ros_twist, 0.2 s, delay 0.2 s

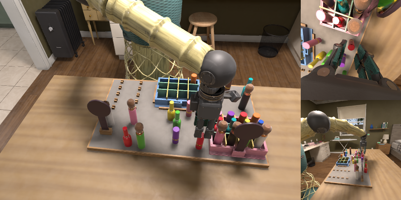R 921 38 132, -1 0 -100, 96 -27 -1, 34. Camera 1295 -151 679, -69 6 -72, 13 99 -5

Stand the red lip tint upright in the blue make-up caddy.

twist: {linear: {x: 0.000, y: 0.001, z: 0.000}, angular: {x: 0.00, y: 0.00, z: 0.00}}
gripper: {position: 0.034}
